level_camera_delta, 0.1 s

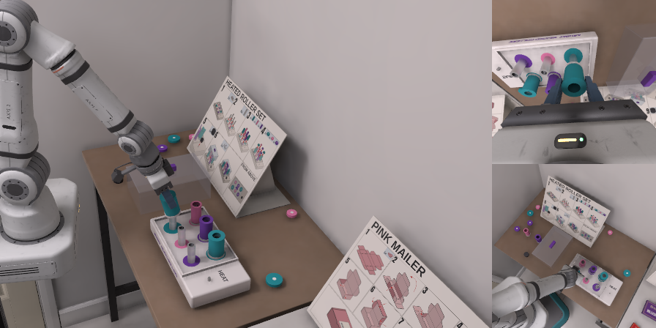R -161 933 1210, 32 93 16, -44 0 90, 43. Base. Camera 1085, 3 56 83, 100 -5 0

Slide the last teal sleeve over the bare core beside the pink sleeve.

R502504501498500505491 B500500500
